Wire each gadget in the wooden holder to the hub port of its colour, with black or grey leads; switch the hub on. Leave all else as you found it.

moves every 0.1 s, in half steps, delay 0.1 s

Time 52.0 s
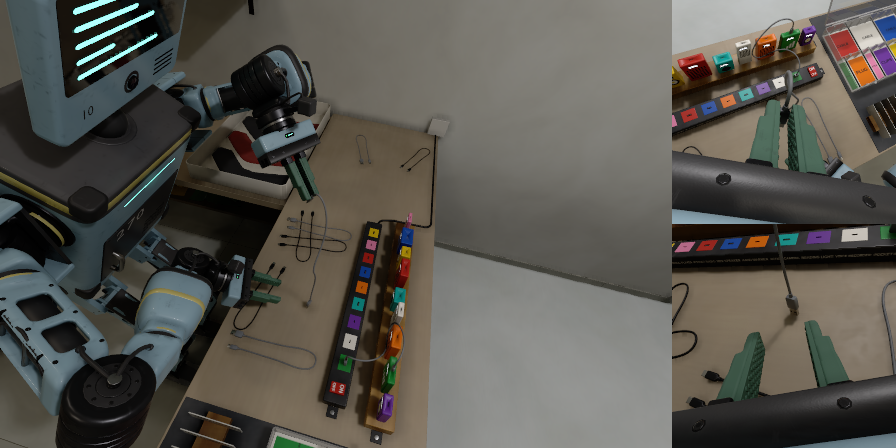C547 R481677348587548508509500400037e438623272 L497604355547572448425500433009e482595454

R503508517501498494500 L500522500
R502504510500500496500 L500514500
R502502505 L500508500
hold
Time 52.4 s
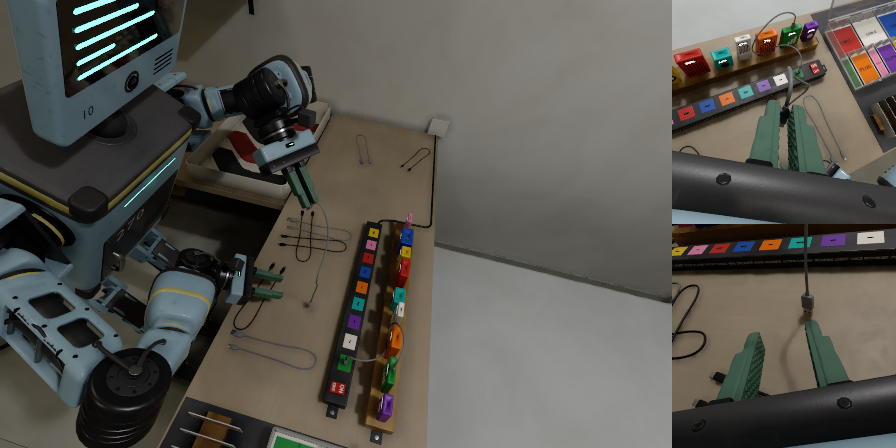C547 R482679351589544509510500401037e440626274 L497608355546572448425500433009e482597454

R500500500
hold
hold
hold
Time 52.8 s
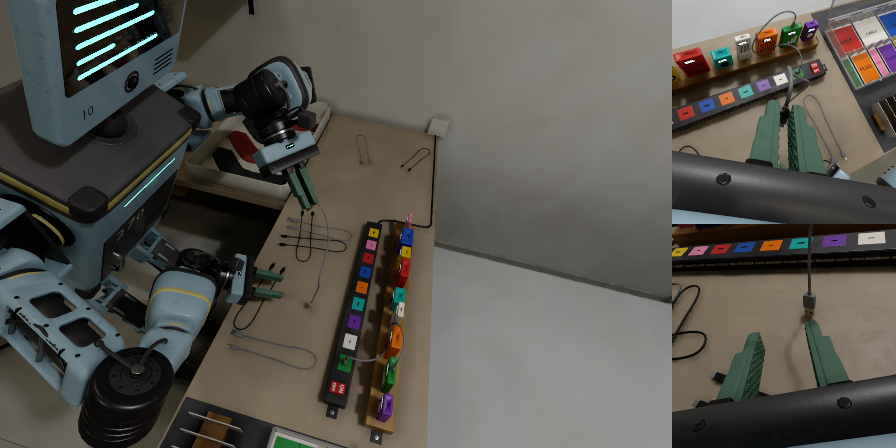C547 R482679351589544509510500401037e440626275 L497608355546572448425500433009e482597454

hold
hold
hold
hold
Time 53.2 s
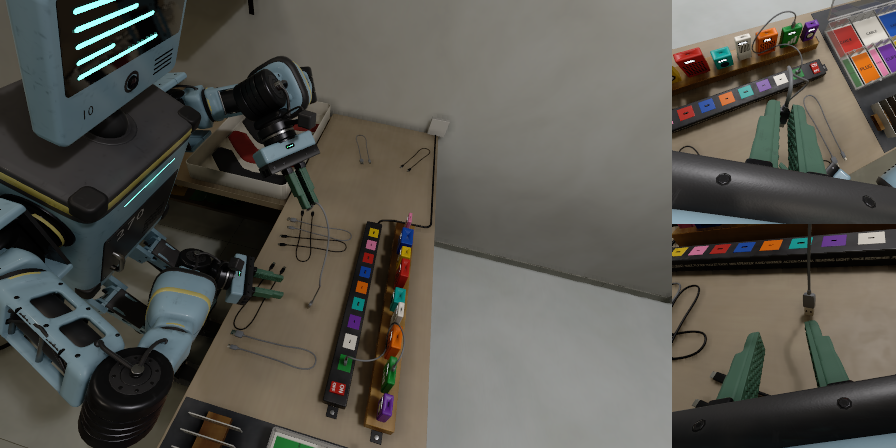C547 R482679351589544509510500401037e440626274 L497608355546572448425500433009e482597454

hold
hold
hold
hold
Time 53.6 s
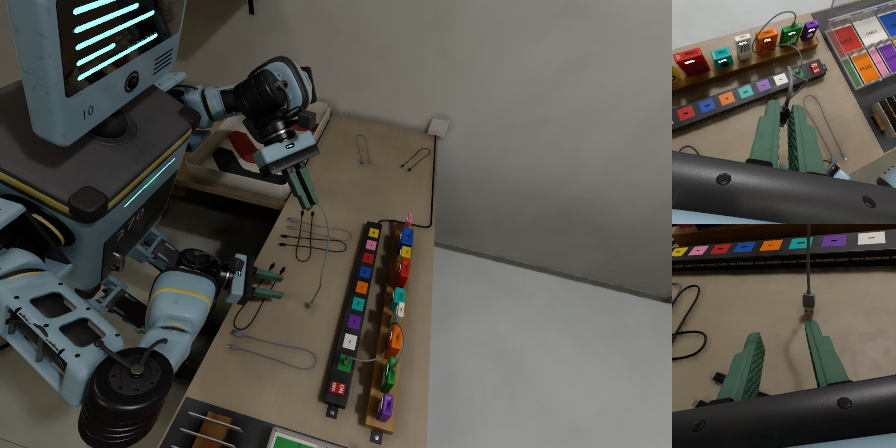C547 R482679351589544509510500401037e440626274 L497608355546572448425500433009e482597454

hold
hold
R510504498500508504500
R521506493501518512500e513496522
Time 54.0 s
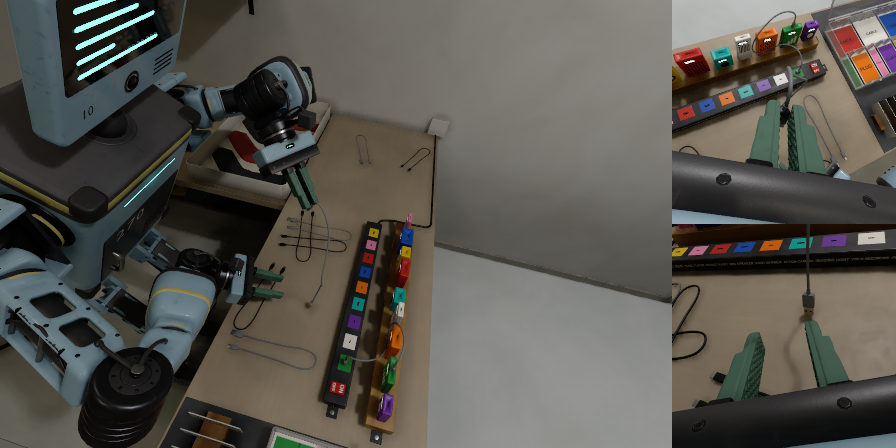C547 R482679351589544509510500400037e440626275 L497608355546572448425500433009e482597454

R534508490502532519500
R545512487502542523500
R547516486503546526500
R545514487502542523500
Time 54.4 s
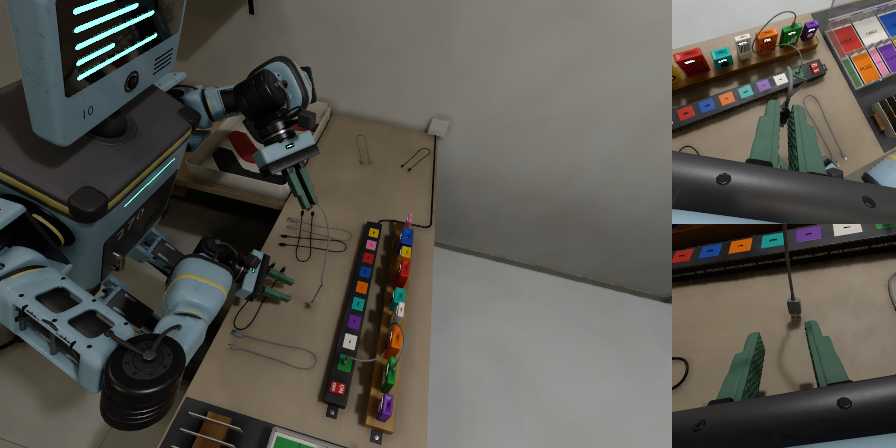C547 R490681348581557487483501401037e445627283 L497608355547572448425500433009e482597454

R539516488503530517500
R533518488502516510500
R529518488500506504500
R525516490
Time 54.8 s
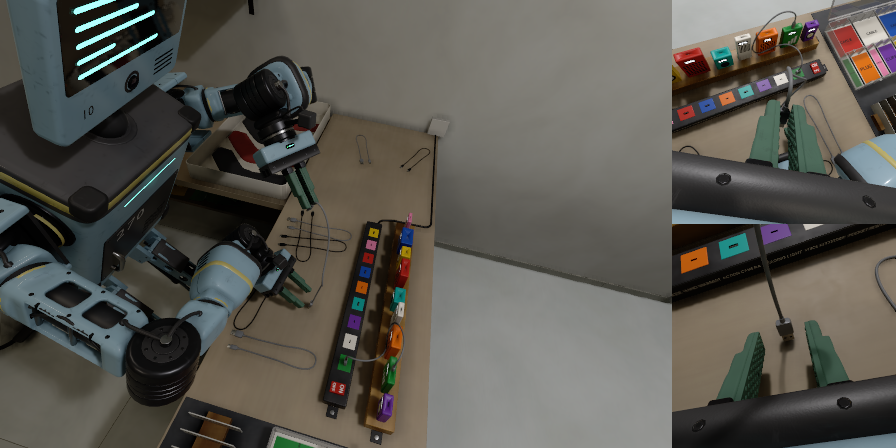C547 R499685346570566473465499407037e446629287 L497608355547572448425500433009e482597454

R519514494
R511508496
hold
R501500498500500500463
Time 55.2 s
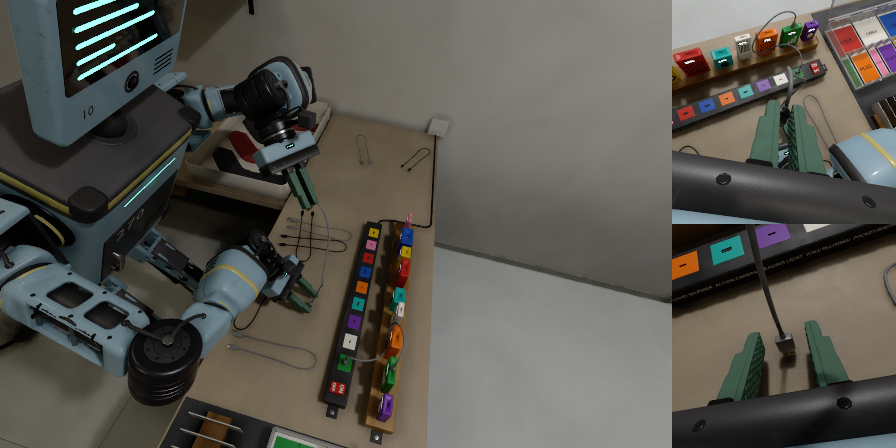C547 R502687344570566473464499407037e446630287 L497608355546572448425500433009e482597454

hold
hold
hold
hold
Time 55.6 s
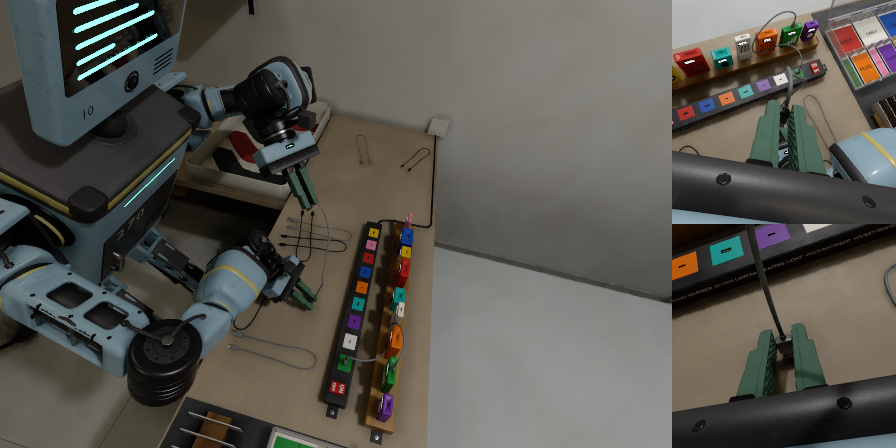C547 R502687344570566473464499407015e446630287 L497608355546572448425500433009e482597454

hold
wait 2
R500490496 L504506500498498499500
R501476489499500497500 L510514498497496496500
R501458480498498495500 L516526495496492494500
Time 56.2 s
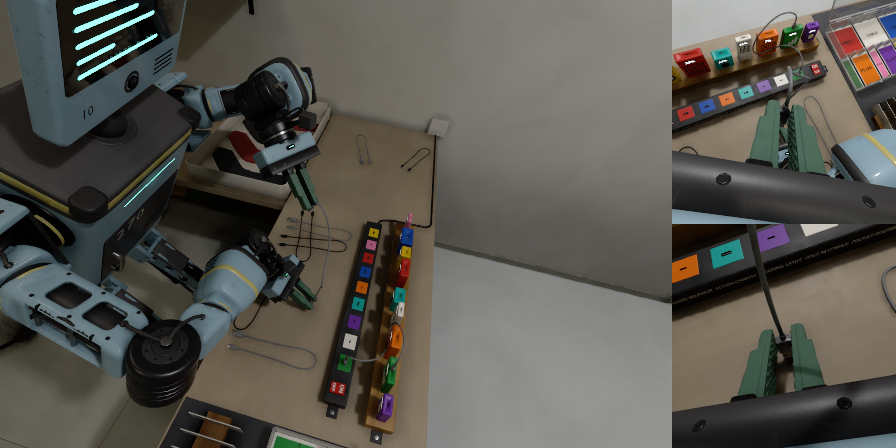C547 R502685343570565473464499407014e446628286 L498610355548571448426500432009e482598455

R502446474498498495500 L524536492496486491500
R503444463499496493500 L530546488493482487500
R502448452497496492500e475462452 L536554487491480487500
R504458439496494489500e467466445 L543562486490476484500
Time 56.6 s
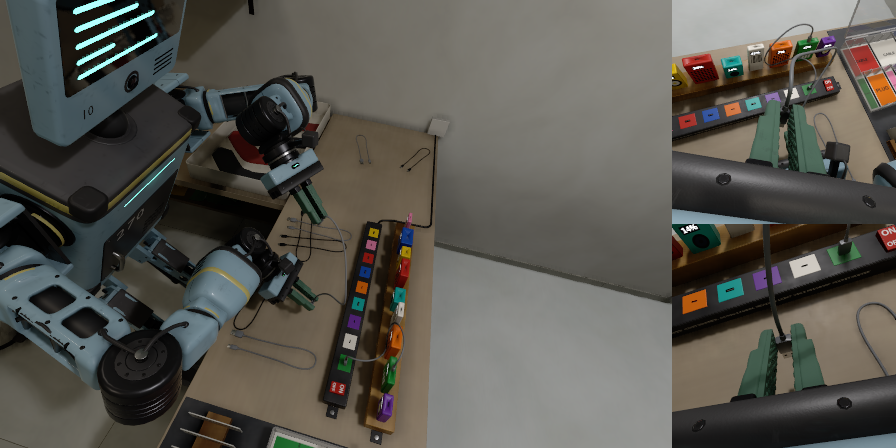C547 R503673335575561474467500406014e442621277 L505620353560564451436502424009e484603453

R504470430496494487500e457476438 L549566487489472481500
R504476426496494487500 L549570487489472481500
R503478428496494487500 L550572485488472479500
R504480439497494487500 L549576487488472479500
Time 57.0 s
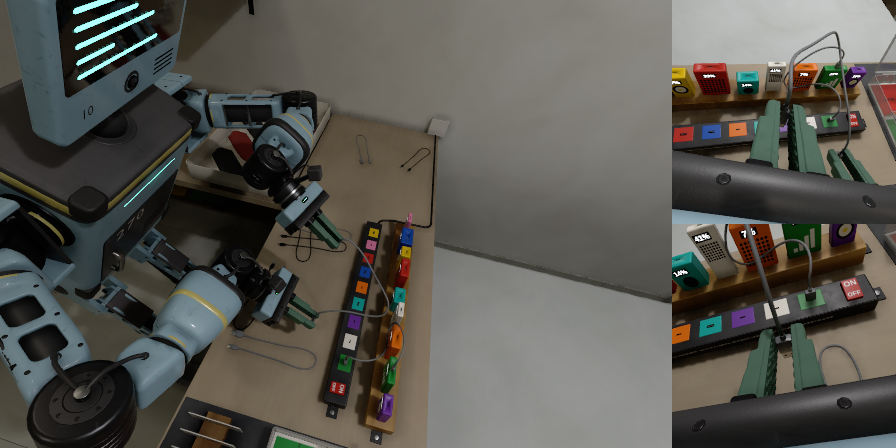C547 R504667319582552476472500404014e432617264 L516635350577550461454503411009e485614446

R504480453497494487500 L544574488489474481500
R502480465496494489500 L541572489490476484500
R501484476497496492500 L536564491492478485500
R502488483498498495500 L525548495493484487500
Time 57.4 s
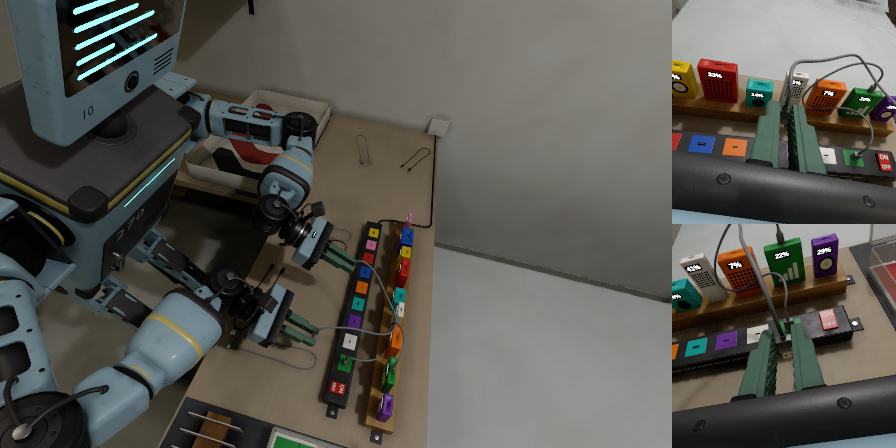C547 R504663311586545478475500403014e424616257 L525651347589538474471501404009e484626438

R501492489 L515532496495490493500
L507514499
hold
L500500500
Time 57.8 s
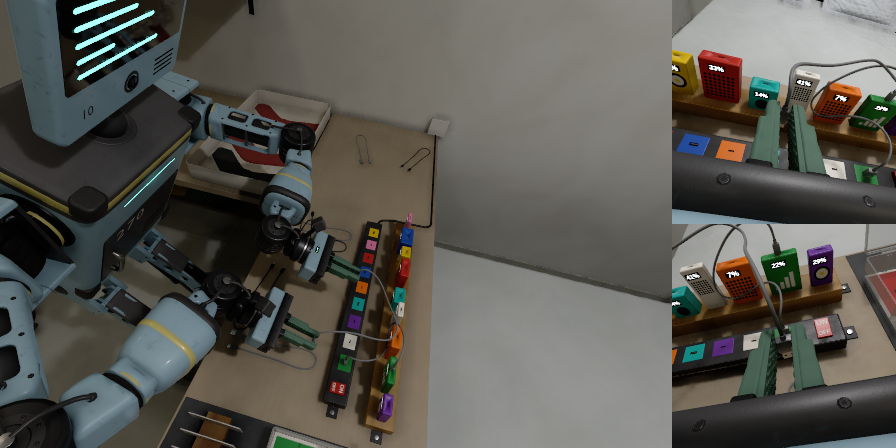C547 R504662310587544478476500403014e423615256 L527655347591534477475500403009e484629435

hold
L503502499
L515506501503500499500
L533514501508500497500
L555522501513500497500
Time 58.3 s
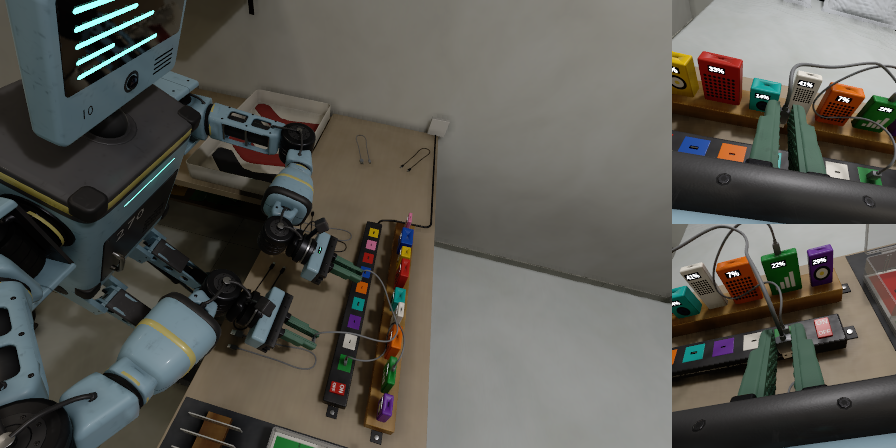C547 R504662310587544478476500403014e423616256 L531657347591534478476503403009e484629435

L573528501517500497500
L579532499518500496500e498496477
L579532499518500496500
L564526498513502497500
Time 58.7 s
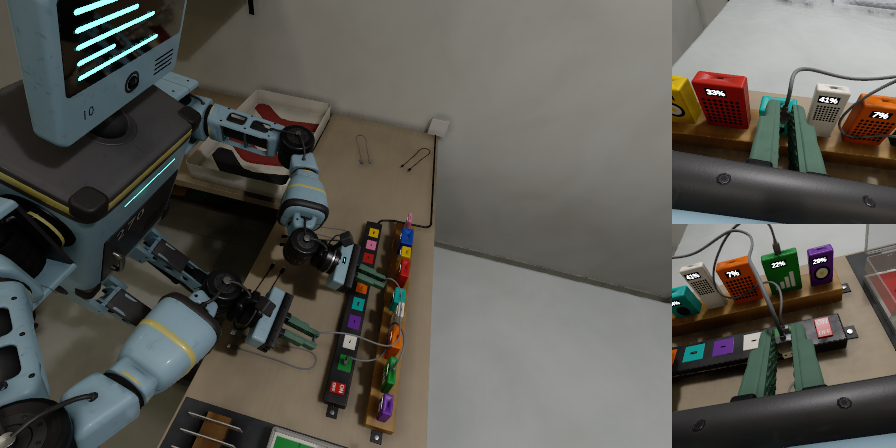C547 R504662310587544478476500403014e423616256 L547663347592534483476516404009e483629430

L548520497507502499500
L527514496
L515510496503500499500
L508508497
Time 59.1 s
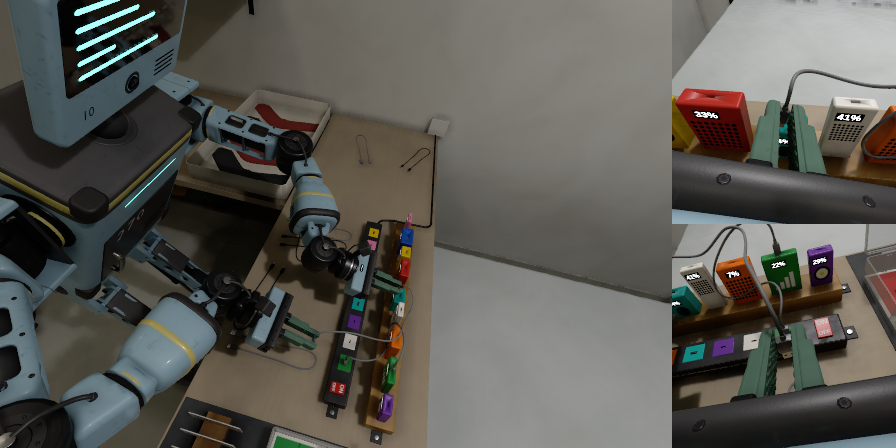C547 R504662310587544478476500403014e423616256 L555667346593534484476520405009e482630427

L508508497500500500500
L507508499
L507508499
L507510499500500504500
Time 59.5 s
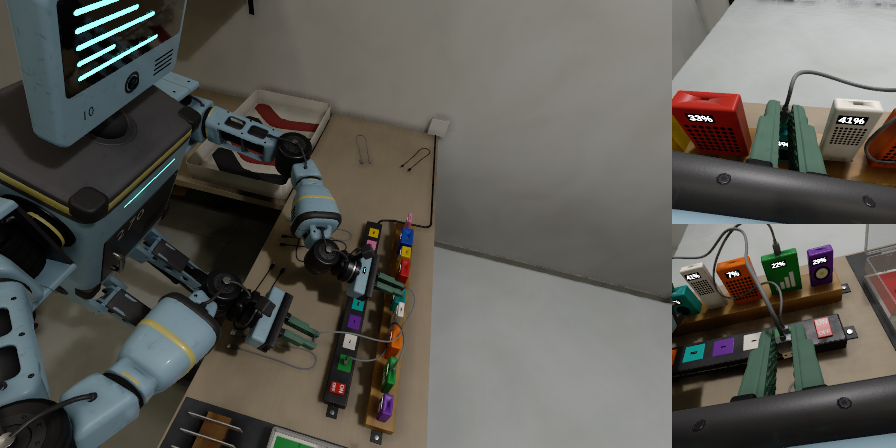C547 R504662310587544478476500403014e423616256 L556667346593533483476520405009e482631426

L508510497503500508500
L513510497502500510500
L513510497502500510500
L509508500
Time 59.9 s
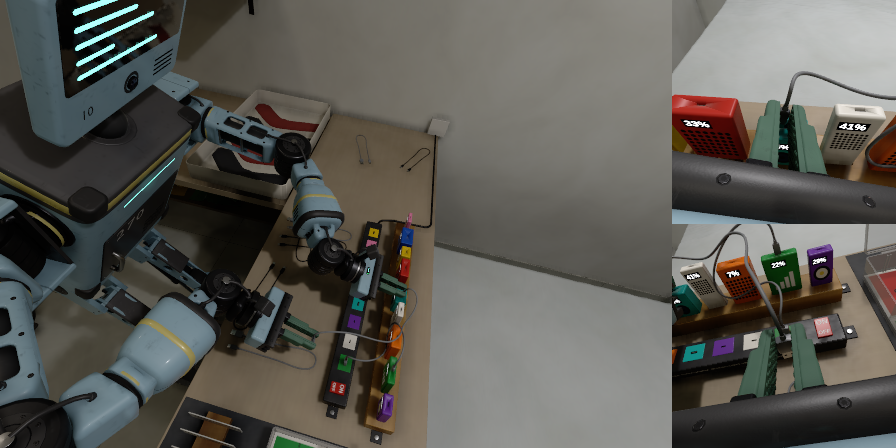C547 R504662310587544478476500403014e423616256 L558668345591538484475520405010e482630424

L504508500
L498508499500500496500
L491508496499502488500
L486508493500502487500
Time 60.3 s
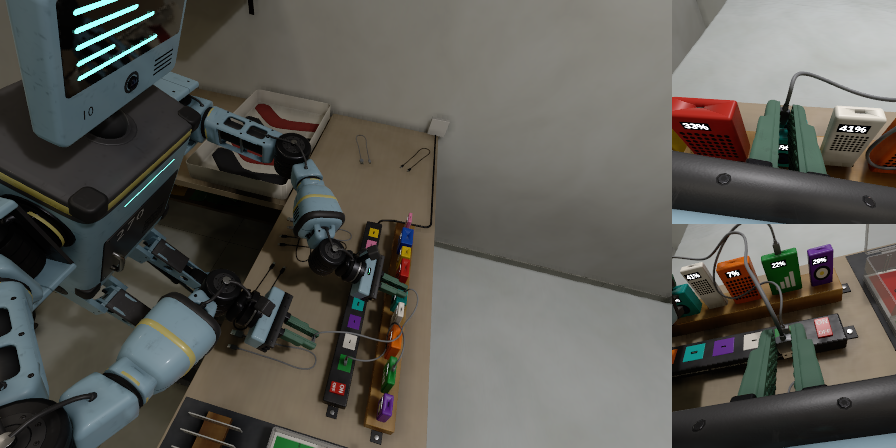C547 R504662310587544478476500403014e423616256 L558668345592534483475521405009e482631424

L487508491501502489500
L491506487504502493500
L494506486505500498500
L496506487506500501500
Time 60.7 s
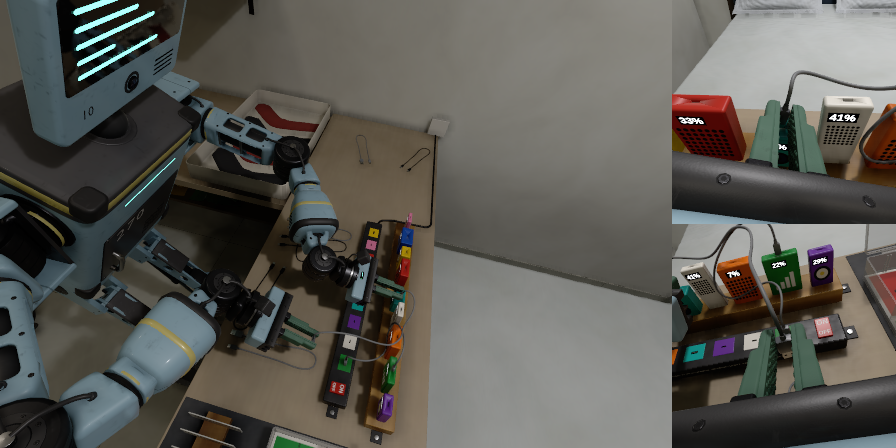C547 R504662310587544478476500403014e423616256 L556668343595528484477525406009e481632422

L496508489
L497508492491502504500
L497508496479504507500
L500512500473504509500
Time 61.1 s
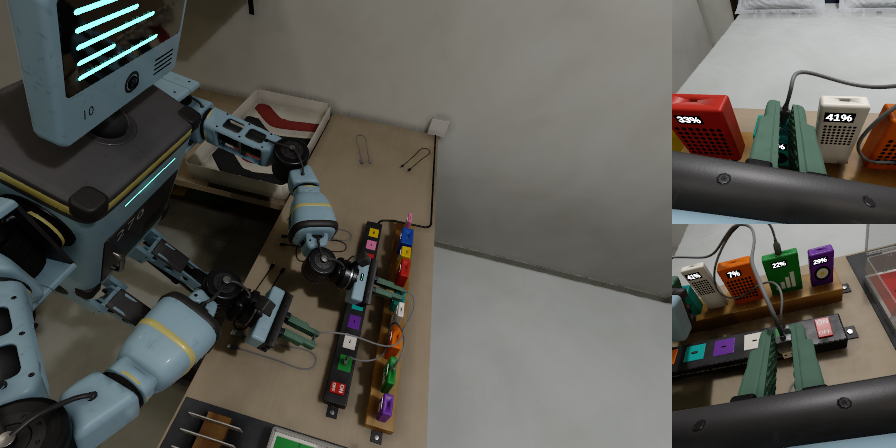C547 R504662310587544478476500403014e423616256 L556668343594528483477520405009e481633423

L500514504473502509500
L501518507478502509500
L503522508485502508500
L504524506490502511500
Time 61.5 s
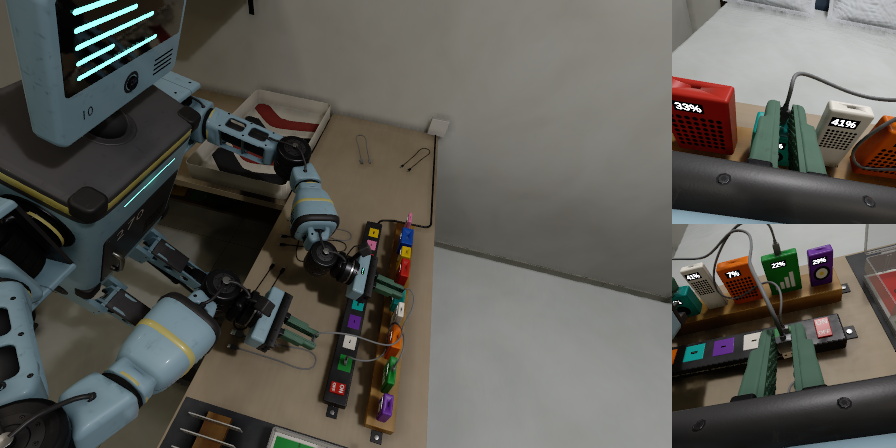C547 R504662310587544478476500403014e423616256 L556668345593528478476503403009e482635428

L501528503495500515500
L501532498500500518500
L501532498504502518500
L501532498504502515500
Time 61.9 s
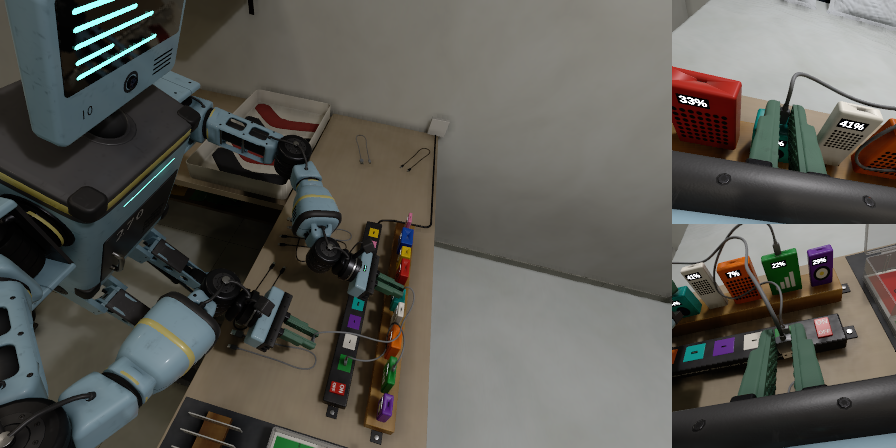C547 R504661310587544478476500403014e423616256 L556670346591535477476500403010e482635429

hold
L499528497499500497500
L498528499496500485500
L498528499495500479500e492524494
